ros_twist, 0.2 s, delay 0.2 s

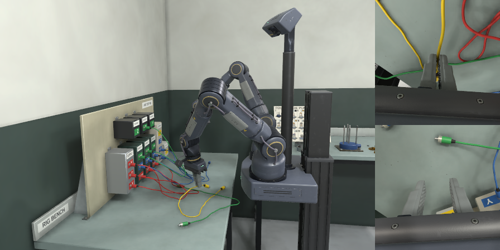R 485 -360 162, 19 -9 -98, 42 91 0, 34. L 368 136 67, -14 -15 -98, 74 -67 0, 3. Base. Camera 137 1500 574, 20 -97 -16, -98 -20 -2

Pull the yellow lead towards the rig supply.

right_twist: {linear: {x: 0.000, y: 0.000, z: 0.000}, angular: {x: 0.00, y: 0.00, z: 0.00}}
right_gripper: {position: 0.034}
left_twist: {linear: {x: 0.118, y: 0.157, z: -0.054}, angular: {x: -0.01, y: -0.01, z: -0.61}}
left_gripper: {position: 0.005}
cmd_vel: {linear: {x: 0.000, y: 0.000}, angular: {z: 0.00}}
